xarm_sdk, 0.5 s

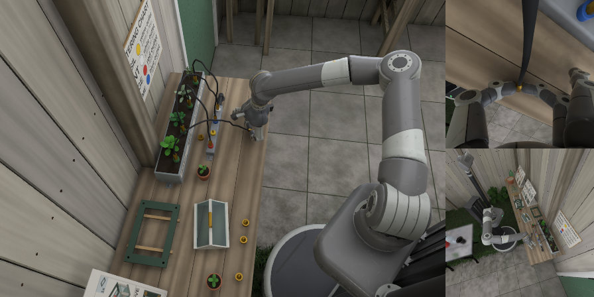R 609 -118 15, 9 9 -99, 88 -48 4, 7, tips 0 -18 157, 30 103 173, 0 12 160, -30 104 172. Base. Camera 164 471 1150, 36 -35 -87, -73 -68 -3
arm.set_servo_cartesian([609.0, -118.4, 15.0, 177.8, -7.0, 61.6])
arm.set_gripper_position(37)
arm.move_thumb(0.0, -17.5, 156.8)
arm.move_index(30.3, 103.0, 172.7)
arm.move_middle(0.0, 12.5, 159.5)
arm.move_ring(-30.3, 104.0, 172.2)
base.move(0.0, 0.0, 0.0)

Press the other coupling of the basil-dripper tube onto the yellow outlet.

arm.set_servo_cartesian([607.5, -113.0, 48.2, 175.0, -9.1, 52.0])
arm.set_gripper_position(0)
arm.move_thumb(0.0, -0.2, 146.0)
arm.move_index(30.3, 94.2, 176.8)
arm.move_middle(0.0, -17.6, 137.5)
arm.move_ring(-30.3, 99.5, 174.8)
